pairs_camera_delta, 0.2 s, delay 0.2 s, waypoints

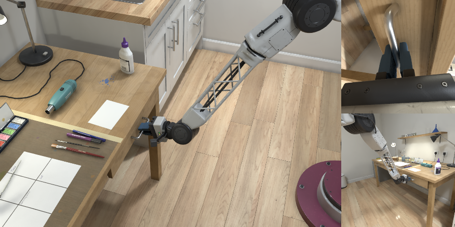R -113 62 1583, -91 -2 42, -25 -77 -59, 10. Camera 1148, -1 -74 -68

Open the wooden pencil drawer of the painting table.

position x=+77 y=+18 z=-20 rotation rx=-0.4 ry=+0.0 rz=+0.1 grip=-9
